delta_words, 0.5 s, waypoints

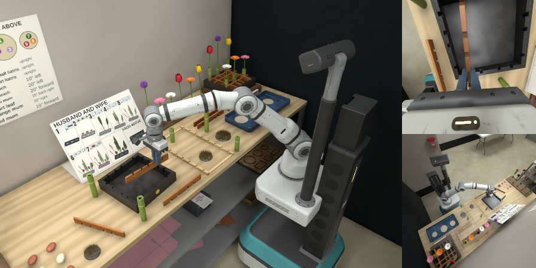R -211 912 1073, -3 100 -3, -72 0 69, 7. Base. Camera 1034, -1 58 81, 100 2 0

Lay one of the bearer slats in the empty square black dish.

R left 13 down 34 near 20 ccw 6 close 7 B500500500
